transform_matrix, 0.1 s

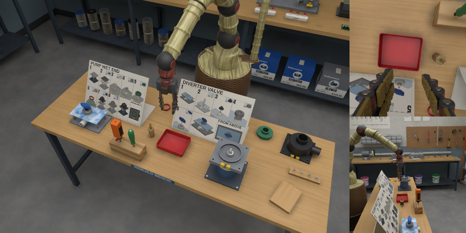R 516 -332 270, 1 0 -100, -25 -97 0, 48. Base. Camera 1516 -243 1259, -69 -4 -72, -4 100 -2
matrix: 0.968 -0.252 0.008 0.516 -0.252 -0.968 0.002 -0.332 0.007 -0.004 -1.000 0.270; gripper: 0.048
base: 0.000 0.000 0.000

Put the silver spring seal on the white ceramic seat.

matrix: 0.955 -0.295 0.001 0.474 -0.295 -0.955 -0.002 -0.370 0.002 0.001 -1.000 0.279
